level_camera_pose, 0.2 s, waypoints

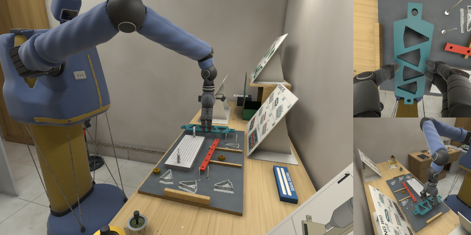R 156 359 975, 0 100 0, -24 0 -97, 63, tips 0 -43 176, 15 42 178, -15 42 178. Base. Camera 428, 0 31 95, 100 2 0
R539590494500600500476500403063t500500500i500500500m500500500 B500500500

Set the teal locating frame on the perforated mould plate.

R538581492500600500471500404048t500515497i500487498m500487498
